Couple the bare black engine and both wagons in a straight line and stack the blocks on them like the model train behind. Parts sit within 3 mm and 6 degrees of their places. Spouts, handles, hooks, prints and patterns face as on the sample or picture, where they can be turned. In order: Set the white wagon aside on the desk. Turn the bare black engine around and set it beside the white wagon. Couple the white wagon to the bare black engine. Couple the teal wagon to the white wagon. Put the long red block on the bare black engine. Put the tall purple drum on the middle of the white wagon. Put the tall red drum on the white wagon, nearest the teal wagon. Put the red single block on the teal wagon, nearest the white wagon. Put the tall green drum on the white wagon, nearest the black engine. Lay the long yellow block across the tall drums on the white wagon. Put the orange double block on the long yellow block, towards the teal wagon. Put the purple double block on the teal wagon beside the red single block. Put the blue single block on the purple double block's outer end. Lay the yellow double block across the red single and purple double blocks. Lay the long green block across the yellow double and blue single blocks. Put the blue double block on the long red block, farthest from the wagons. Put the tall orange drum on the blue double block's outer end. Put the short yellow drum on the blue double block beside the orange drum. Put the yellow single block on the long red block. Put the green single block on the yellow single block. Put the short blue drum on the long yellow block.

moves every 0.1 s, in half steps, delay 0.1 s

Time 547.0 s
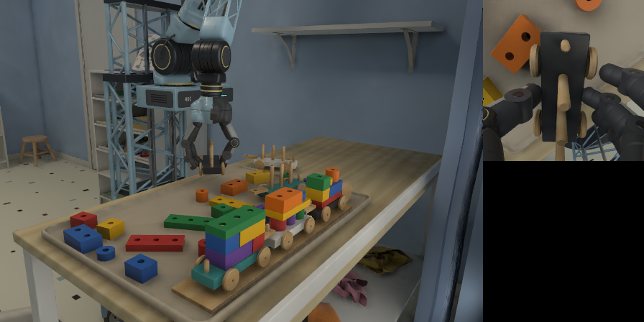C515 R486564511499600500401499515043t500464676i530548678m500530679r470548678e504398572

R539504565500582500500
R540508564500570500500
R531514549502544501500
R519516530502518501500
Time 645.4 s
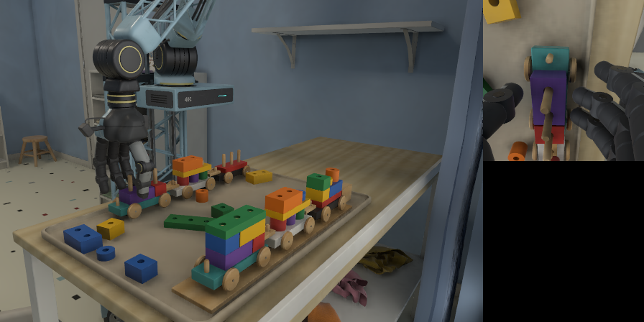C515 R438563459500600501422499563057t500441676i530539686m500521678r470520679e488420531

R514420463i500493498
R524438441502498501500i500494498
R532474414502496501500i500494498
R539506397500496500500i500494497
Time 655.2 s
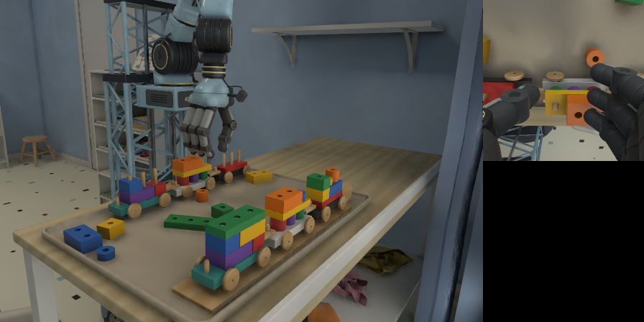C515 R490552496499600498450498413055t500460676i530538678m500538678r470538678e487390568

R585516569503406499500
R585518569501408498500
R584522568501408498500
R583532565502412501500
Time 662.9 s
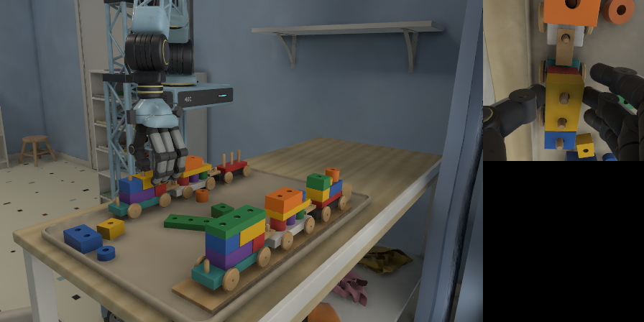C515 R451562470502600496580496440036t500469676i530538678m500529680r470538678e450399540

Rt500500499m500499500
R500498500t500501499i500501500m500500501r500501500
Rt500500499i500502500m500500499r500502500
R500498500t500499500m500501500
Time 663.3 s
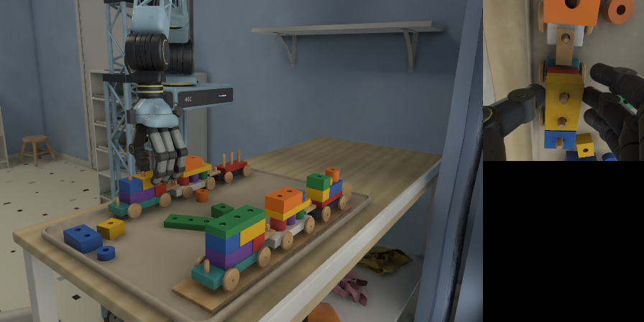C515 R451562469502600496580496440040t500468676i530538678m500531681r470538678e450399540

R500488500t500497500i500504500m500503499r500504500
R503476499t500492500i500505500m500506499r500505500
R508454492500506500500t500493500i500503500m500506498r500503500
R517440481500514500500t500495500i500501500m500505499r500501500
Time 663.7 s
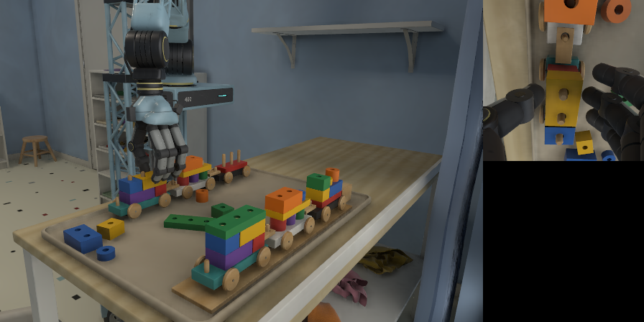C515 R452559469502600496580496440048t500463676i530542678m500535679r470542678e450397543

R532450462503534499500t500498500i500499500r500499500
R546476446503556499500i500498500r500498500
R560510430503572499500i500497500r500497500
R564532426502580501500i500497500r500497500
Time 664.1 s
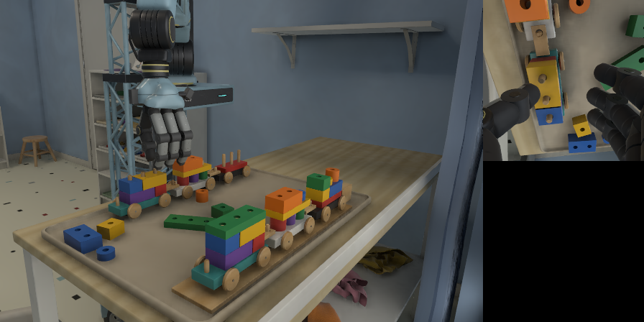C515 R461551459501600497553496415054t500460676i530541678m500538679r470541678e460399542

R565548424500584500500i500497500m500500499r500497500
R561558427500582500500r500497500
R551562440498572499500i500498500r500498500
R542562451498556499500
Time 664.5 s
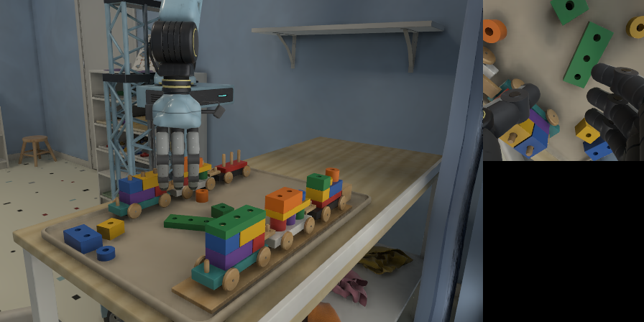C515 R473562444499600498498498400054t500460676i530538678m500538678r470538678e477415531

R526550472498532499500
R510536487498512499500
R502518496
hold
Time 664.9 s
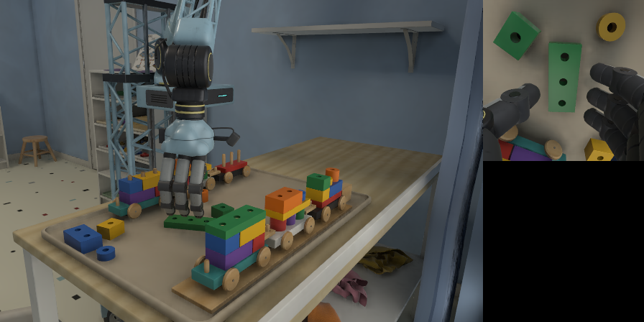C515 R477570440499600498483498401054t500460676i530538678m500538678r470538678e481422526

hold
hold
hold
hold
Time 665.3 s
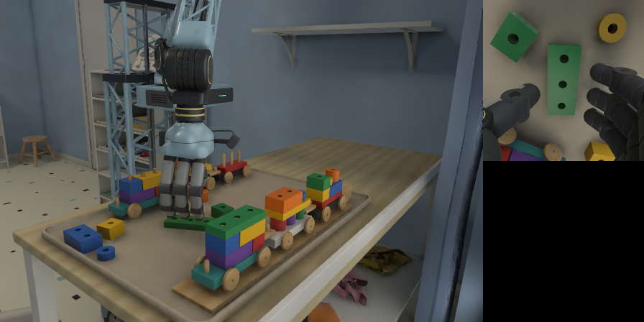C515 R477570440500600497484497401054t500460676i530538678m500538678r470538678e481422526

R500514500
R500530500
R500540500
R498534499
R497520501
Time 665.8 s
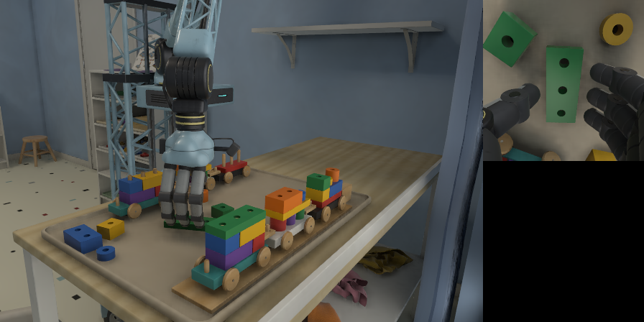C515 R477576440500600497484497401054t500460676i530538678m500538678r470538678e481426523

R500508500
hold
hold
Rt500510500m500489501
Rt500518500
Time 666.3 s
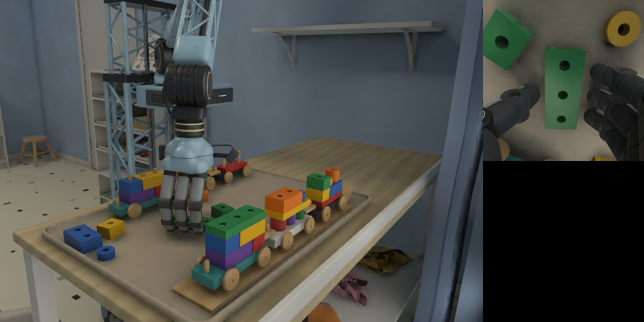C515 R477578440500600498484498401052t500461676i530538678m500536678r470538678e481427523

Rt500520499m500489500
Rt500521498m500492499
Rt500520496m500488498
Rt500517495m500485497
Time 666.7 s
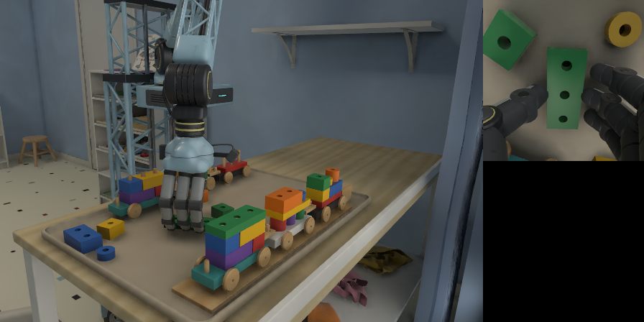C515 R477577440500600498484498401037t500472677i530538678m500532679r470538678e481427523

R499504497t500513494m500483496
Rt500509493m500482495
Rt500505493
Rt500502494
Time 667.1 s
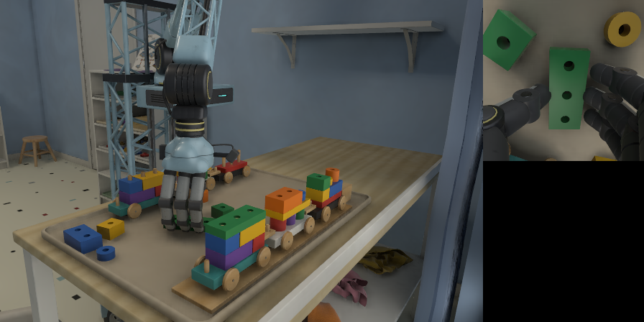C515 R477578440500600497484497401036t500472675i530538678m500532679r470538678e481427523

Rt500500496
hold
R502498501
R500486500
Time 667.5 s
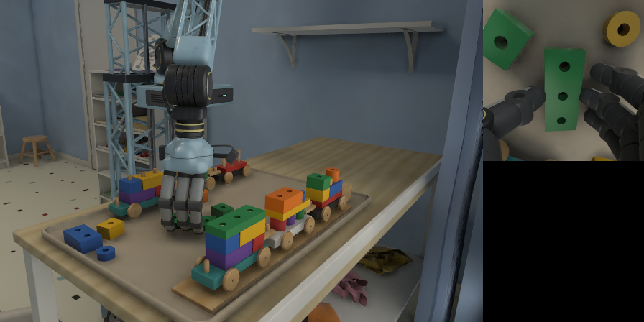C515 R477578440500600497484497401037t500466672i530538678m500527678r470538678e481427523

R497468501500498500500
R487442510500484500500
R472422523500468500500
R451418537500442500500
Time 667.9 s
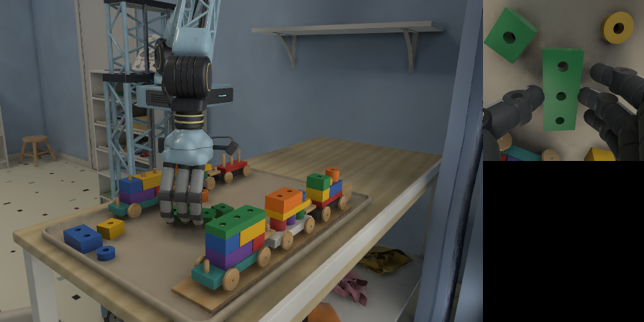C515 R475570441500600497491497400037t500466672i530538678m500526678r470538678e477418528

R433428551502422501500
R421442559502412501500
R418452562503412499500
R420464561503418499500
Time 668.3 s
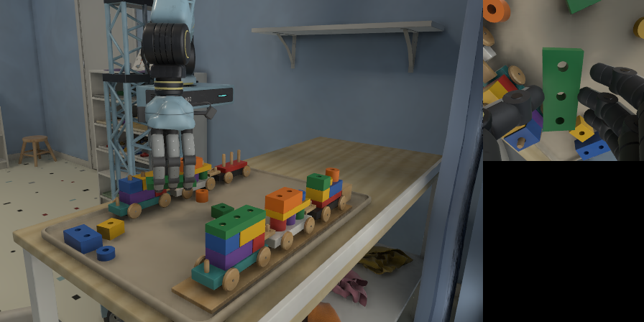C515 R461556452501600497545497411037t500466672i530538678m500526678r470538678e459403537

R424474558502428501500e432460535
R444488543502454501500
R466500527502480501500
R484508511
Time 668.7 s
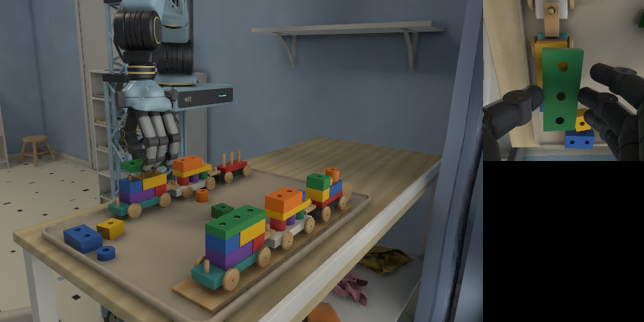C515 R447551462502600498578497438037t500466672i530538678m500526678r470538678e448397542

hold
hold
hold
R502502501499500497500
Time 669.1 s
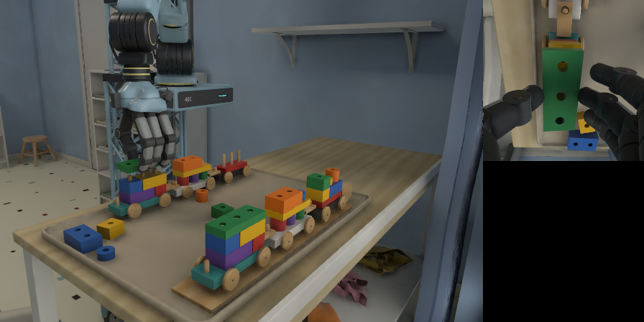C515 R446552463502600498578498438037t500466672i530538678m500526678r470538678e448397542

R502506501497500497500
R500508500496500494500
R500506500494500493500
R500504500
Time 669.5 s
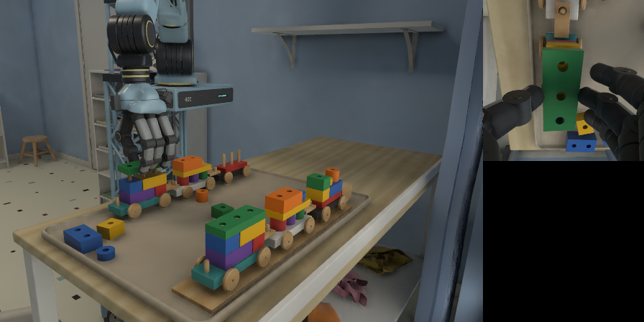C515 R446554463506600496578493438037t500466672i530538678m500526678r470538678e445397541

hold
R501508498
R498514499
R498520499
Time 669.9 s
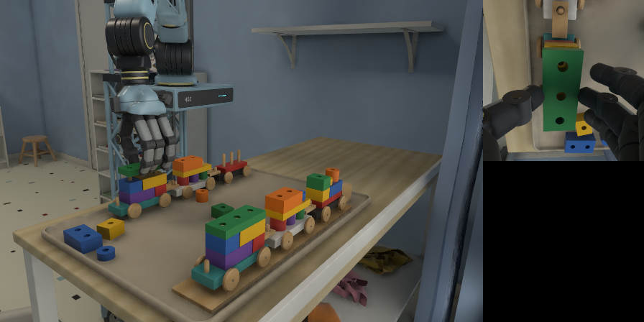C515 R447555463506600495578492438037t500466672i530538678m500526678r470538678e444398541

R500520500
hold
hold
hold
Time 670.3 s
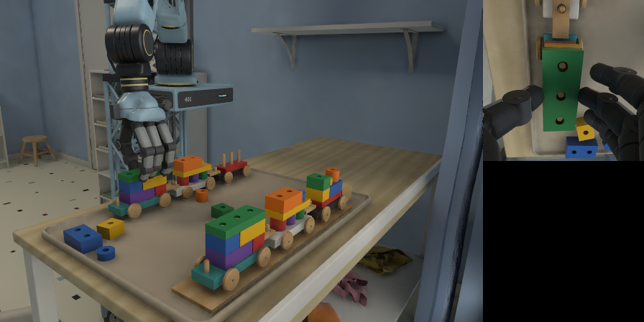C515 R447558463506600495578492438037t500466672i530538678m500526678r470538678e444399539

Rt500503499m500494498
R500498500t500501500m500499500
Rt500499500i500501500m500501500r500501500
R500498500
Rt500499500i500502500m500501500r500502500
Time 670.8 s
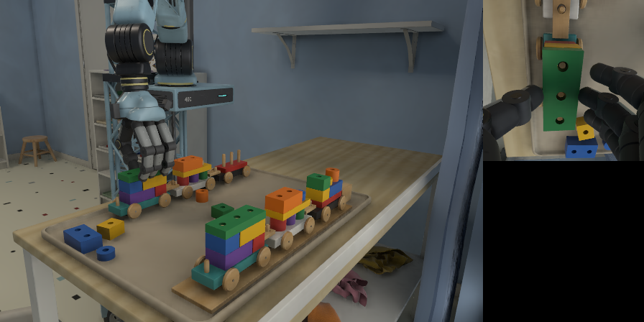C515 R447558463506600495578492438040t500465672i530538678m500528678r470538678e444399539

R500496500t500499500i500502500r500502500
R500488500t500494500i500506500m500505499r500506500
R499478497t500489502i500508500m500512500r500508500
R493462482t500485503i500511500m500518500r500511500
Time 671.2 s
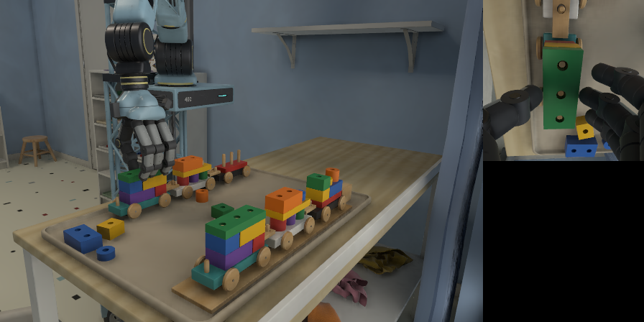C515 R447556462506600495578492438045t500462672i530542678m500530678r470542678e444398540

R484456462t500486503i500510500m500519500r500510500
R471474432502502501500i500506500r500506500
R463502407i500502500r500502500
R459528392502504501500
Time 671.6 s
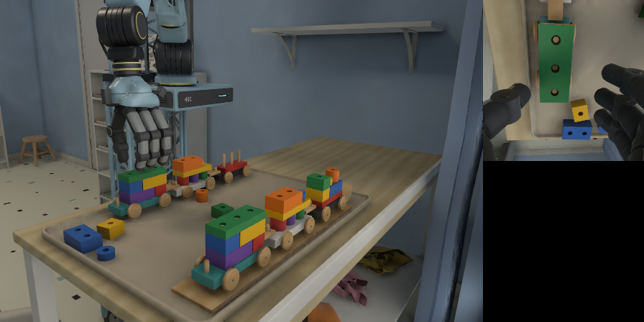C515 R441550449506600496578493437080t500447676i530552678m500550678r470552678e442402536

R457540391501504503500
R456546393499504502500
R460552394499504502500
R464558409
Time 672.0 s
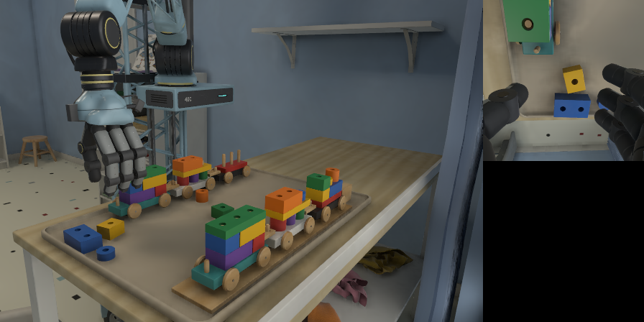C515 R434558430505600497576495435081t500447676i530552678m500551678r470552678e439419520

R471560428497504501500
R482550457
R494536480
R500518496
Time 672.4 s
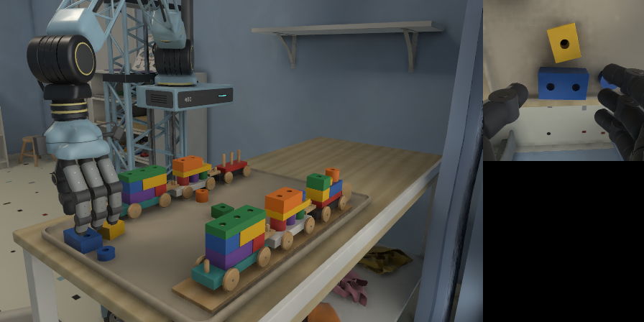C515 R428569417504600497575495434081t500447676i530552678m500551678r470552678e437432511

hold
hold
hold
R500508500
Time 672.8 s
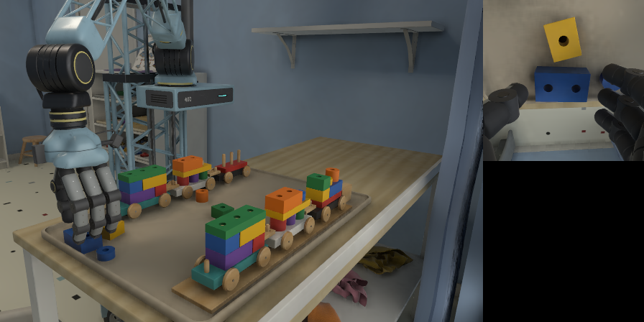C515 R428570416504600496575494434081t500447676i530552678m500551678r470552678e437432511

R500520500
R500526500
R500522500
R500512500
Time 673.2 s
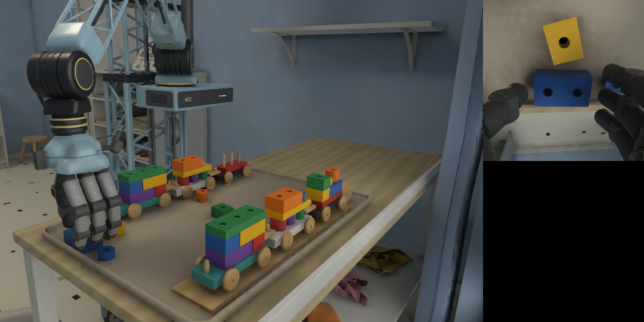C515 R428574416504600496575495434081t500447676i530552678m500551678r470552678e436435510

hold
hold
hold
Rt500509500m500487500
hold
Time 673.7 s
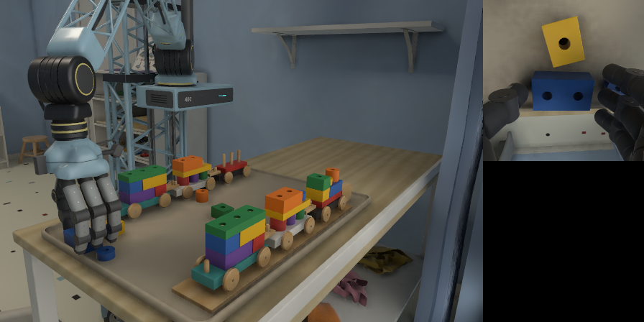C515 R428575416504600496575494434081t500447676i530552678m500551678r470552678e436435510

hold
Rm500494500
Rt500506500m500491500
Rt500509500m500488499
Rt500512500m500485499
Rt500513499m500483497
Rt500515498m500482496
Rt500516497m500482497
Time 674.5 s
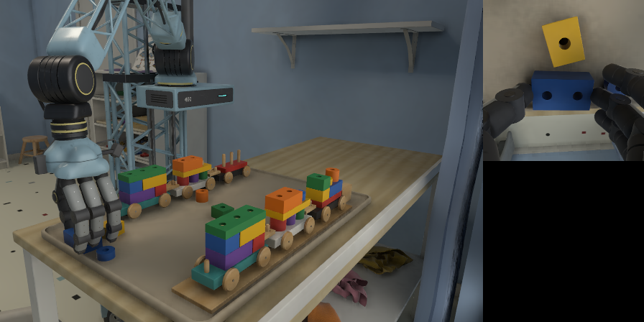C515 R428575416504600496575494434064t500454676i530552678m500542679r470552678e436435510

hold
hold
R502488501
R504474500
R518454504500508500500
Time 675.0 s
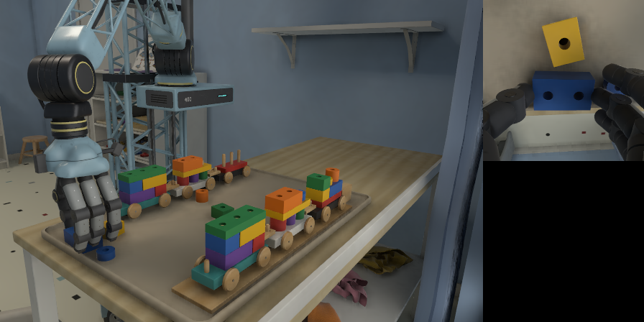C515 R429573416504600496575494434064t500455676i530552678m500543679r470552678e437434511

R535444511500518500500
R570456520502536501500
R594480529502554501500
R605502529502558501500
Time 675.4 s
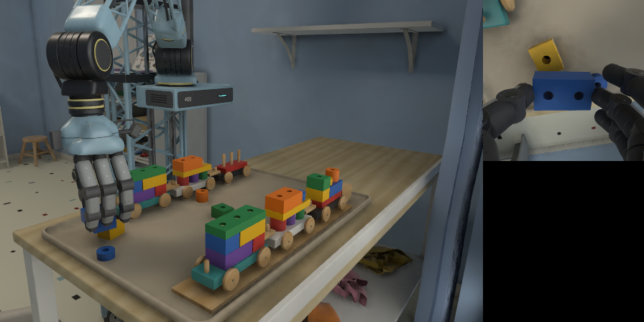C515 R444565421503600496552495415064t500455676i530552678m500543679r470552678e448426515

R591510527501552503500
R565512520502534501500
R543510512502516501500
R517504506500506500500
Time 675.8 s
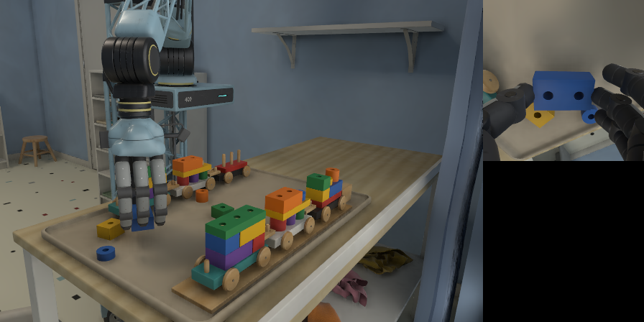C515 R456567425501600496533496406064t500455676i530552678m500543679r470552678e461426518

hold
R500500500
hold
hold
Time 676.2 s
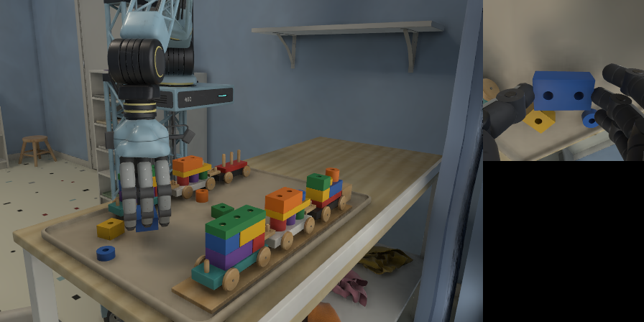C515 R457567425501600496532496405064t500455676i530552678m500543679r470552678e461425518

R500504500498500499500
R500508500
R500514500
R500518500
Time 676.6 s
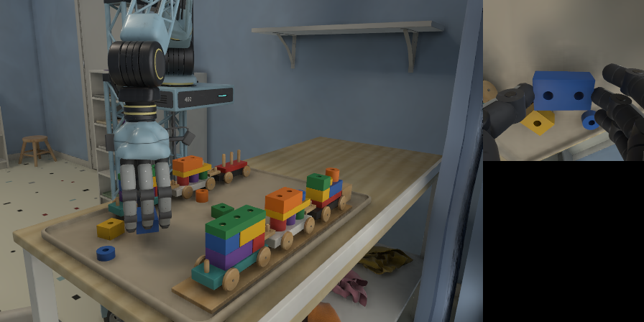C515 R457569425502600495532495405064t500455676i530552678m500543679r470552678e461426517

R499524502
R500526500498500499500
R500524500
R500518500
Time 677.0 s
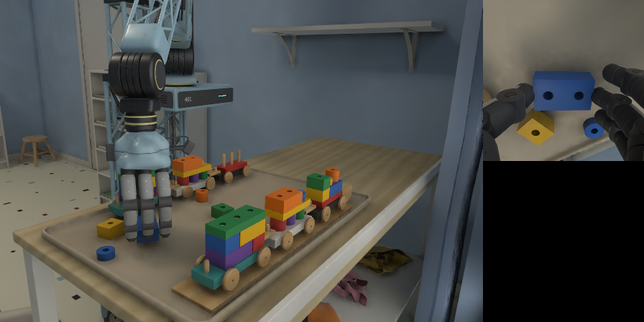C515 R457574425502600494532494405064t500455676i530552678m500543679r470552678e460429515

hold
hold
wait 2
Rt500500499m500497499
R500498500t500500499m500499500
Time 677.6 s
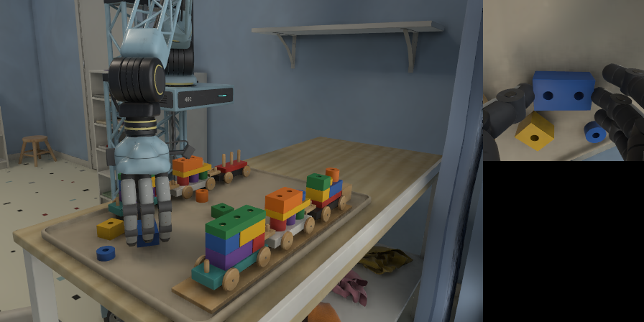C515 R457575425502600494532494405066t500454676i530552678m500543679r470552678e460429515

Rt500500501m500499500
Rt500501500i500501500m500500501r500501500
Rt500500501i500502500m500501500r500502500
R499496502t500499500
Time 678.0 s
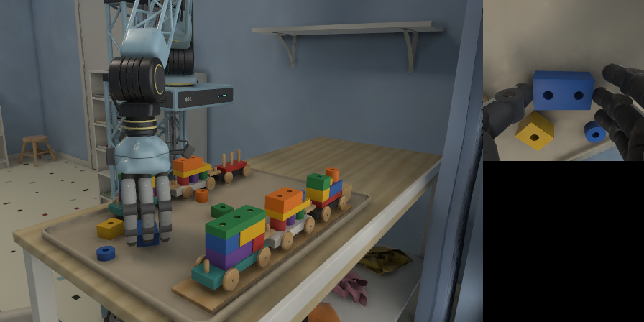C515 R457575425502600494532494405069t500453676i530553678m500545680r470553678e460429515

R499488502t500497500i500504500m500503499r500504500
R500480500500496500500t500493500i500505500m500506499r500505500
R500476500502474501500i500503500m500507499r500503500
R500478500502448501500i500501500m500505499r500501500e479490504
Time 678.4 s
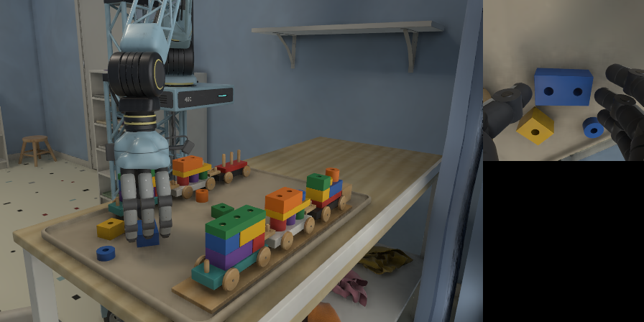C515 R457571425502600495538494408078t500448676i530557678m500550679r470557678e459427516

R500482500502428501500i500499500m500502499r500499500
R500484500502418501500i500498500r500498500
R500486500504416502500i500497500r500497500
R500488500501416503500i500496500r500496500
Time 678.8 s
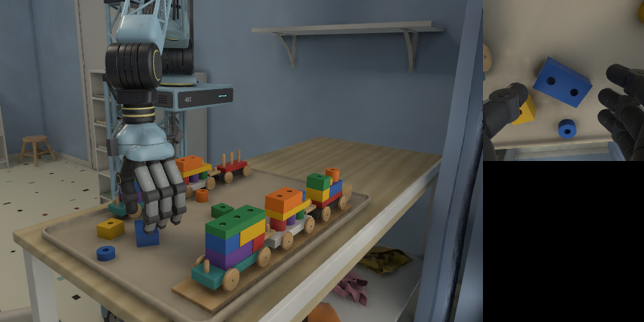C515 R457568425503600498582496442082t500446676i530555678m500552678r470555678e452426516

R501492498501416503500
R500496500501418503500r500497500
R500504500501418503500
R503510499499420502500i500499500r500499500
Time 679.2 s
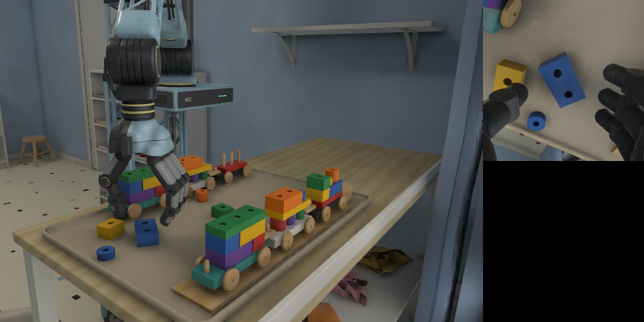C515 R457568425501600500600499507082t500446676i530552678m500552678r470552678e445426515

R503514499500438500500
R500516500500460500500
R501512503500480500500
hold
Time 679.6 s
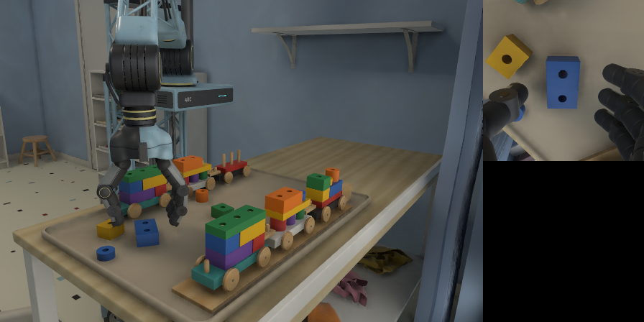C515 R457570425501600500595499532082t500446676i530552678m500552678r470552678e441429514

R500500500
hold
R500502500t500501499i500498500m500498500r500498500
R500514500t500505499i500495500m500495500r500495500
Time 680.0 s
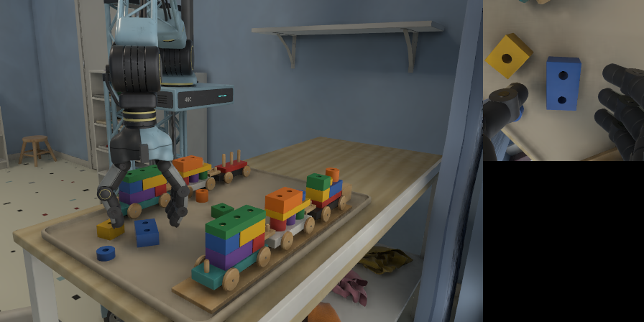C515 R457570425501600500595499532082t500446676i530552678m500552678r470552678e441429514

R501526498t500508500i500492500m500491500r500492500
R501532498t500510500i500489500m500489500r500489500
R500528500t500502500i500499500m500499500r500499500
R499518502t500509499i500496500m500496500r500496500
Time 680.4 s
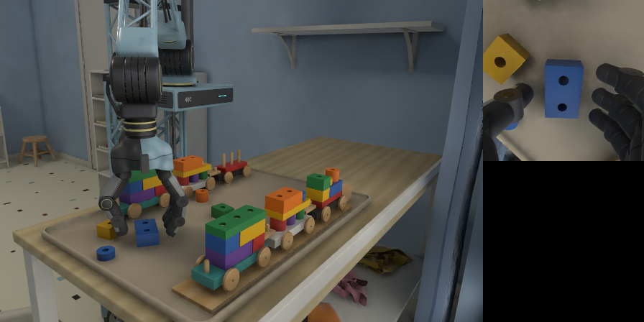C515 R457576424501600500595499532065t500454676i530543678m500542678r470543678e441432512

Rt500501500m500499500
Rt500504500i500495500m500495500r500495500
R500498500t500503500i500498500m500498500r500498500
Rt500516497i500492499m500492499r500492499
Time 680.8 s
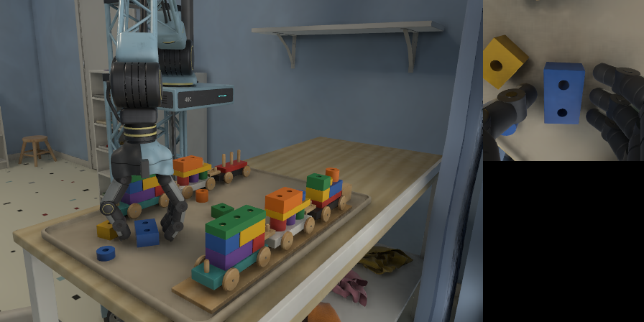C515 R457577424501600500595499532059t500458676i530540678m500540678r470540678e441433511

Rt500511500i500498500m500488500r500499500
hold
Rt500503501m500490500
Rt500503501m500491500r500501500
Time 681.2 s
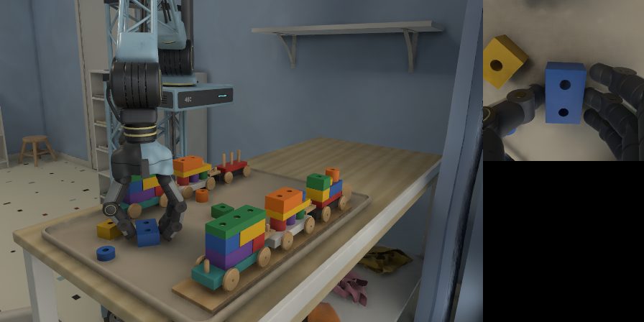C515 R457577424501600500595499532039t500468676i530538678m500530679r470538678e441433511

Rt500504501m500488499
Rt500506501m500488499
Rt500507500m500486498
Rt500508499m500484496
Rt500509497m500482495
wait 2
R500488500
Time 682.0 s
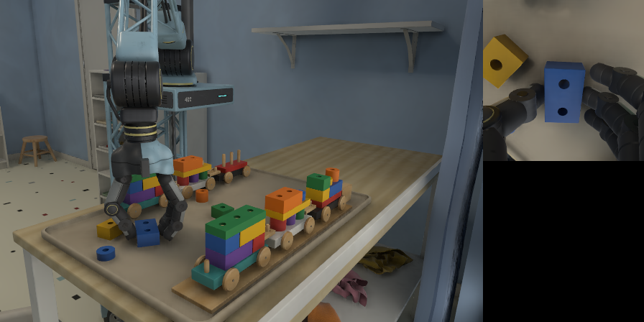C515 R457577424501600500595499532037t500468677i530538678m500528680r470538678e441433511

R501472503
R506446516499502502500
R514430537502506501500
R530426566500514500500
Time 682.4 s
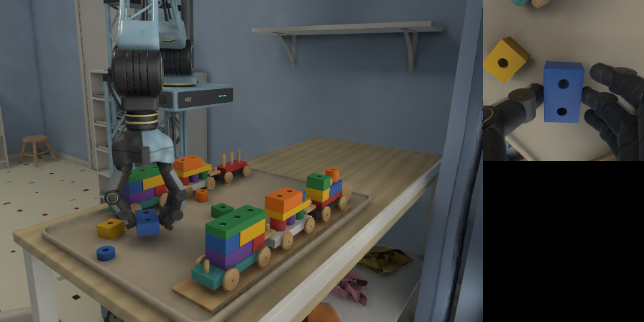C515 R459565429501600500596499529037t500468677i530538678m500528680r470538678e442425516

R538440591500524500500
R545456610502530501500
R547468615502534501500
R549476616502534501500
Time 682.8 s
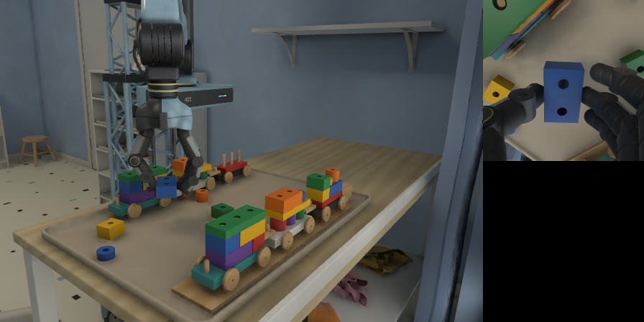C515 R468557452501600499600499507037t500468677i530538678m500528680r470538678e448408530

R549476616502534501500
R549476616502534501500
R547476615502534501500
R549476616502534501500
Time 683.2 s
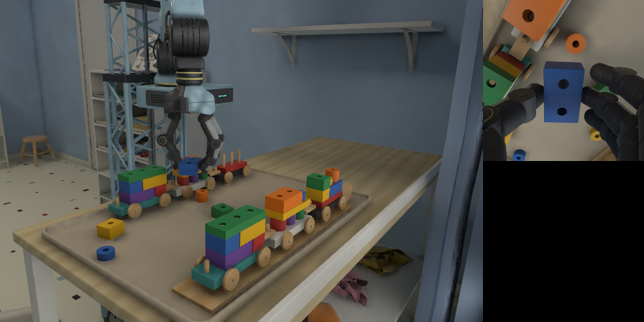C515 R476553473500600499599499486037t500468677i530538678m500528680r470538678e457395546

R549476616502532501500
R549476616503532499500
R547476615503534499500
R547476615502534501500
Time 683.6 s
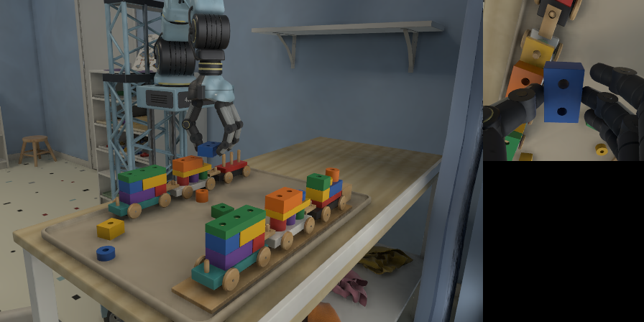C515 R487547500501600499591499460037t500468677i530538678m500528680r470538678e463386563

R549478616502534501500
R549486616502532501500
R547498611502528501500
R538520591502520501500
